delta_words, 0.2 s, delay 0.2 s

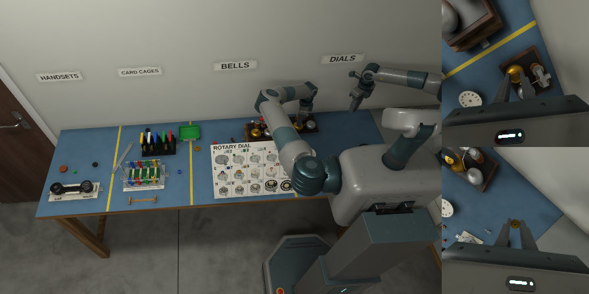R 700 1255 1138, 0 100 0, 84 0 55, 25. L 422 1360 1133, 0 100 0, 28 0 96, 25. Base. Camera 1421, -2 81 58, 100 2 0

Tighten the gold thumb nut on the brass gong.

R right 0 close 25 L right 1 tipnear 1 cw 57 close 25 B500500500
